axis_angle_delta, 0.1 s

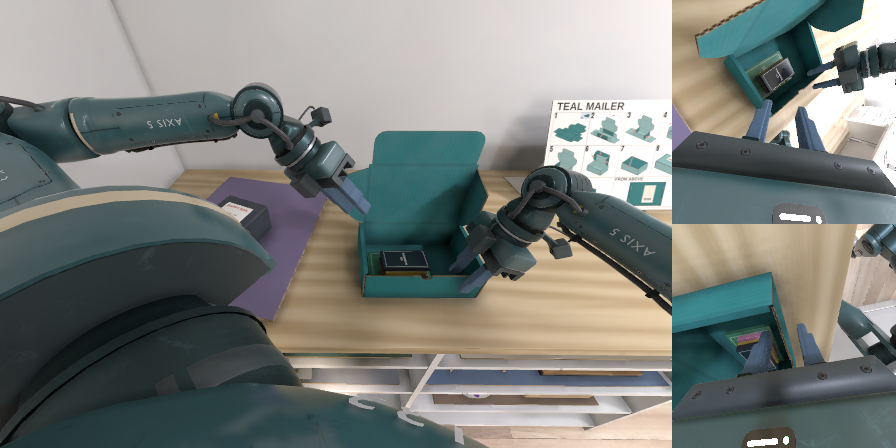R 468 120 72, -24 22 -94, -68 -73 0, 36. L 354 301 201, 48 -43 -77, -1 -88 48, 34. Base. Head 47 41. Camera 87 61 471, 51 55 -66, 73 -68 0

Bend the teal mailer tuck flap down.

right position: 0.0 -0.1 -1.9; rotation: 0.73 -0.67 -0.14 0.4; gripper: 0.0
left position: -1.7 2.1 1.6; rotation: -0.80 0.07 0.60 22.4
base: 0.0 0.0 0.0
